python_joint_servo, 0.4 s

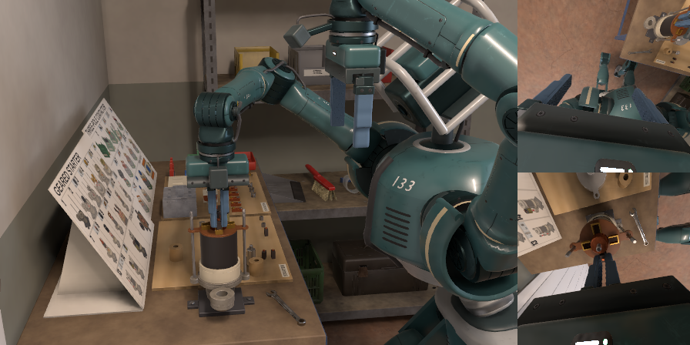R joints 126 16 -107 87 -55 87 -24, 440 -30 195, 0 0 -100, -100 1 0, 8. L joints 170 37 -117 93 -27 114 -125, 263 188 417, 0 0 -100, 0 -100 0, 110. Torso joints 256. Base. Camera 502 987 625, -13 -94 -32, -99 14 -1
right.servo_j([2.204, 0.275, -1.862, 1.517, -0.965, 1.526, -0.421])
right.gripper.move(0.008)
left.servo_j([2.973, 0.643, -2.034, 1.620, -0.471, 1.994, -2.182])
left.gripper.move(0.110)
torso.move(0.256)
base.move(0.000, 0.000, 0.000)

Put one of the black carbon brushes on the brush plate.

right.servo_j([2.195, 0.278, -1.867, 1.529, -0.974, 1.513, -0.415])
right.gripper.move(0.005)
